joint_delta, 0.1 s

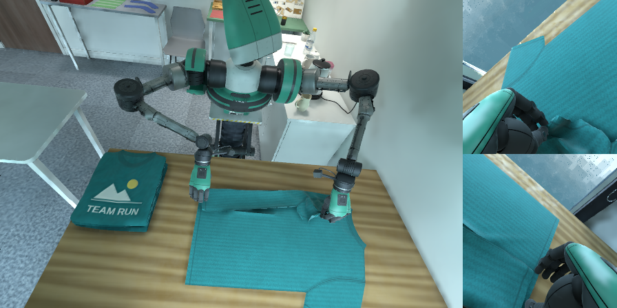R joints 99 50 -103 120 -133 69 -99, 501 -121 70, -1 -1 -100, 100 0 -1, 39, tips 15 20 124, 21 74 125, 4 74 125, -12 75 122, -27 77 109. L joints -40 126 27 94 98 -39 32, 564 353 91, -18 1 -98, -98 0 18, 0, tips 17 -47 121, 22 -58 126, 3 -54 124, -13 -51 122, -27 -53 109. Torso joints 223. Base. Camera 926 -80 829, -64 6 -76, -2 99 10

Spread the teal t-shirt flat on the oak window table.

R500500500500500500500501t500500500i500500500m500500500r500500500l500500500 L443527524447532509471500t501483492i498518493m501505498r500500500l500500500 B500500500
